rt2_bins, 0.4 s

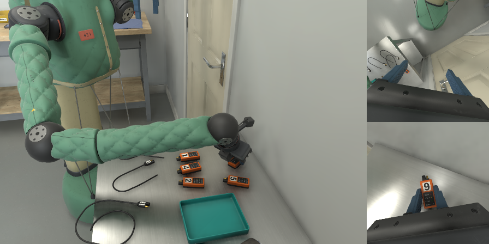R 943 -140 24, 8 52 -85, 99 -16 0, 29. L 438 40 394, 0 0 -100, -1 100 0, 97. Camera 1176 -825 629, -46 70 -55, 83 55 0

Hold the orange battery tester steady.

0 128 127 129 129 128 128 254 128 122 128 129 127 129 140
